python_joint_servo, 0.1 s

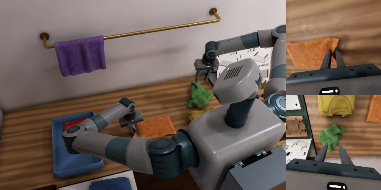R joints 104 49 -124 106 -95 62 -103, 615 -324 983, 14 -2 -99, 34 94 3, 46. L joints 62 39 -90 103 70 -70 55, 536 154 817, -3 -16 -99, 17 97 -16, 17. Torso joints 808. Base. Camera -296 489 2099, 62 -29 -73, -42 -91 0
right.servo_j([1.820, 0.859, -2.161, 1.853, -1.663, 1.078, -1.793])
right.gripper.move(0.046)
left.servo_j([1.086, 0.679, -1.575, 1.795, 1.216, -1.226, 0.965])
left.gripper.move(0.017)
torso.move(0.808)
base.move(0.000, 0.000, 0.000)

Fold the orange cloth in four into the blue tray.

left.servo_j([1.085, 0.676, -1.576, 1.794, 1.214, -1.228, 0.968])
left.gripper.move(0.011)
